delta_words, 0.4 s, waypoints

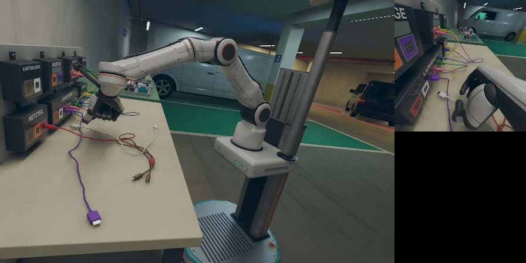R -387 309 817, -47 88 2, 4 0 100, 6, tips 25 47 154, 25 87 156, 9 62 104, -14 57 93, -30 56 84. Base. Camera 1210, 6 31 95, 98 -18 0

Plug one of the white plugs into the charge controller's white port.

R right 17 down 4 near 1 tipright 2 close 2t500500501i500498500m500501501r500500501l500500500 B500500500
